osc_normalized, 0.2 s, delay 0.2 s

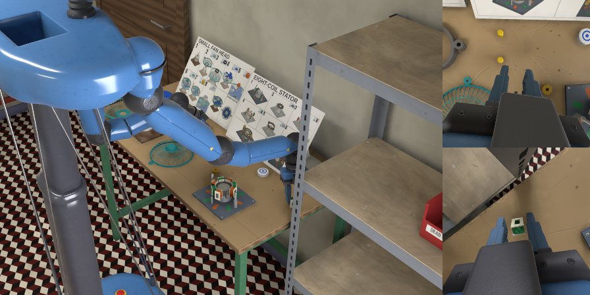R 606 -322 49, -8 -15 -99, -90 43 0, 34. L 550 121 117, 54 -11 -83, -20 -98 0, 26. Base. Camera -591 -1430 1403, 50 65 -57, 79 -61 0

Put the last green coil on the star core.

[-0.002, 0.000, -0.017, 0.000, 0.000, 0.000, 0.27, 0.000, 0.000, 0.000, 0.000, 0.000, 0.000, 0.44, 0.000, 0.000, 0.000]
